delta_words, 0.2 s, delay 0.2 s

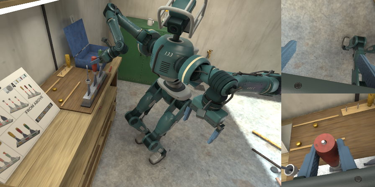R -230 485 900, -81 58 8, 11 2 99, 32. L 277 437 386, 0 100 0, -55 0 83, 110. Base. Camera 1481, 8 61 79, 99 -13 0

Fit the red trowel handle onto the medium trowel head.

R down 7 tipaway 0 close 31 B500500500
